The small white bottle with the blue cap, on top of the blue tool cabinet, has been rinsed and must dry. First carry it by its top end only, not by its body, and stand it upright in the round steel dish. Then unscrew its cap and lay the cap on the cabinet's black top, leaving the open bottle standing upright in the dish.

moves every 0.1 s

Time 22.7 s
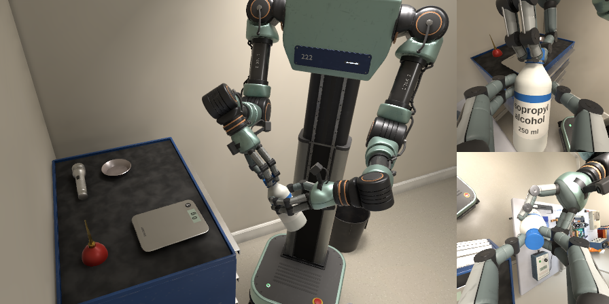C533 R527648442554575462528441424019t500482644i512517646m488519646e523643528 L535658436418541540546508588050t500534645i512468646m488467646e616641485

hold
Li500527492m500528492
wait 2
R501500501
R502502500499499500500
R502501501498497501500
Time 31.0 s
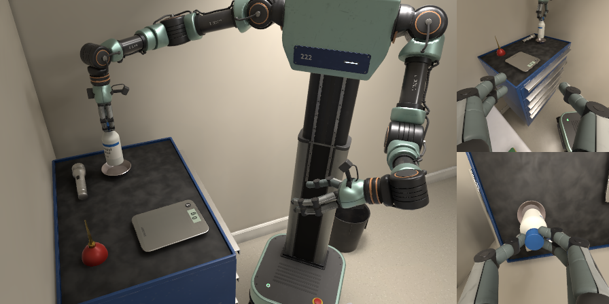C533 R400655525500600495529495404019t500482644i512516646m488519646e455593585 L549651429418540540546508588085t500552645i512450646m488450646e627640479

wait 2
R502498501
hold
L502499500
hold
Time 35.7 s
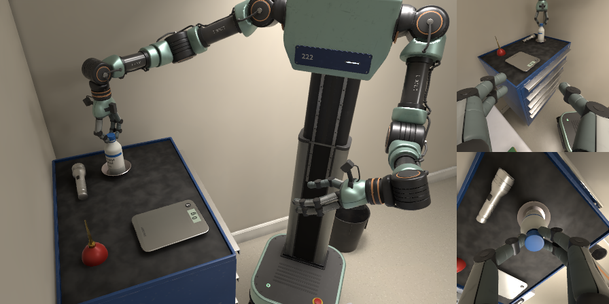C533 R400666523499600500533500594018t500482644i512516645m488519645e458606577 L549651429418540540546508588085t500552645i512450646m488450646e626640479

R503510501500458500500
R503510501500458499500
R503510501500458499500
R503509501500459499500
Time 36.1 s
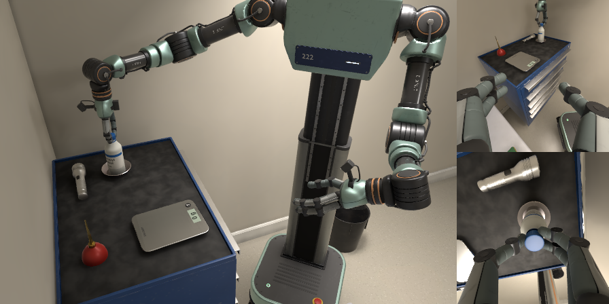C533 R400666523499600500482500598018t500483643i512516645m488519645e458606577 L550650429418540540546508588085t500552645i512450646m488450646e626640479

R503510502500457499500
R503510502500458499500
R503510502500458499500
R502510502500458499500
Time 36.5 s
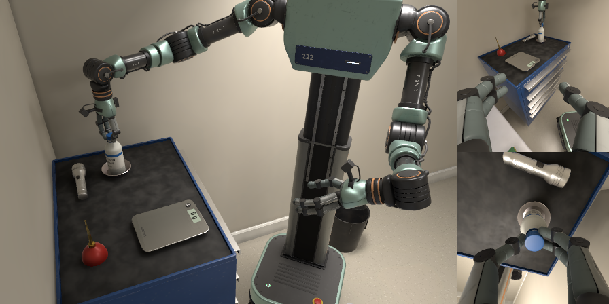C533 R401666523499600500430499572018t500483643i512516645m488519645e458606578 L550650429418540540546508588085t500552645i512450646m488450646e626640479

R502509503500458499500
R502509503500457499500
R502509503500458499500
R502509503500459499500
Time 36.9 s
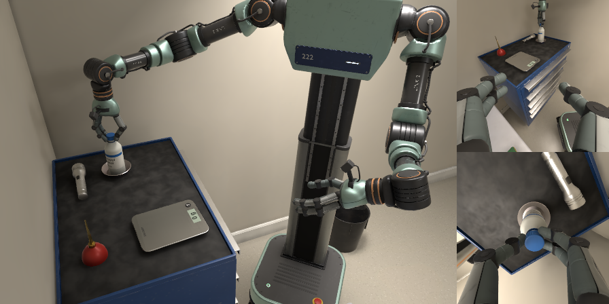C533 R401666523499600500401499513018t500483643i512516645m488519645e458606578 L550650429418540540546508588085t500552645i512450646m488450646e626640479

R502510503500458499500
R502510503500458499500
R501509504500458499500
R501509504500463499500
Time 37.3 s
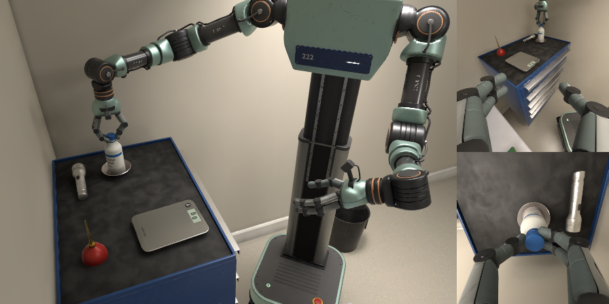C533 R401666523499600500407499462018t500483643i512516645m488519645e458605579 L550650429418540540546508588085t500552645i512450646m488450646e626640479

R501509503500478499500
hold
hold
R501506502
R501502502
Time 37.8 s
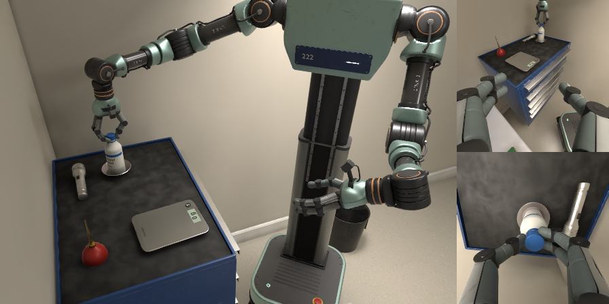C533 R401666523499600499416499445018t500483643i512516645m488519645e458604580 L550650429418540540546508588085t500552645i512450646m488450646e626640479

R501498502501499499500
R501494502
R502490502
R503486502t500527487i500479491m500476491
